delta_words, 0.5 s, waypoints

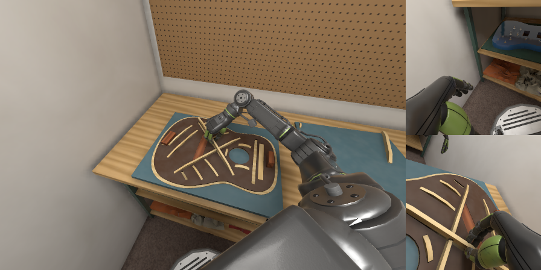R 50 512 467, -10 99 8, -92 -6 -39, 4, tips 15 38 124, 23 57 125, 6 57 125, -10 42 57, -22 41 52. L -254 660 -76, 37 92 11, 59 -14 -80, 96, tips 15 12 123, 21 -106 124, 4 -106 125, -13 -107 122, -28 -104 102. Base. Head -29 46. Camera 1433, 0 72 70, 100 0 0

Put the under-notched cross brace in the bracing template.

R left 1 down 7 away 1 tipnear 2 tipright 2 close 4t501507498i500497499m500496498r500500500l500500500 Lt500500500 B500500500 E501500
